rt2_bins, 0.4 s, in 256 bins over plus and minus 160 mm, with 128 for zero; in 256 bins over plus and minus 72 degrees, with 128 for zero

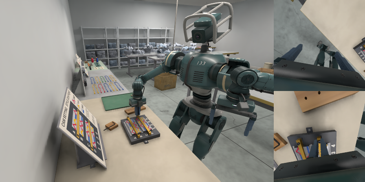R 421 -159 59, 1 0 -100, -100 4 -1, 9. L 297 349 232, 1 0 -100, 39 -92 0, 110. Base. Camera 839 556 574, -46 -80 -38, -86 50 0

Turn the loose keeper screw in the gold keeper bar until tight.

0 128 128 129 127 128 159 200 128 128 128 128 128 128 0 128 128 128
